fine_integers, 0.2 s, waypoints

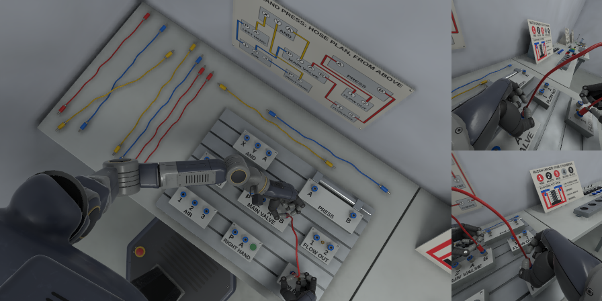R 312 -258 77, 47 56 -68, 79 -61 5, 4, tips 18 33 106, 18 60 108, 6 43 74, -10 40 66, -22 39 59. L 418 -136 76, -34 -65 -68, -87 49 -3, 4, tips 17 -33 107, 18 -61 108, 6 -44 74, -10 -40 66, -21 -39 59. Base. Camera 260 -27 1237, 15 14 -98, 69 -72 0
31150,-25760,7680,-23426,-11837,-10488,394,1772,3280,10646,1844,6040,10792,625,4307,7371,-984,4019,6554,-2164,3905,5920,41765,-13631,7635,11974,-20630,5577,376,1724,-3341,10669,1814,-6059,10817,640,-4375,7392,-960,-3997,6592,-2148,-3899,5906,0,0,0

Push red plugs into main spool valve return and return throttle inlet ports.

31094,-25745,8473,-23330,-11551,-10185,28,1788,3479,10640,1885,5552,10792,622,4318,7395,-990,4021,6594,-2149,3908,5975,41711,-13714,8513,12016,-20524,5408,46,1711,-3440,10666,1861,-5570,10818,636,-4397,7427,-965,-3987,6627,-2132,-3900,5932,-8,0,0
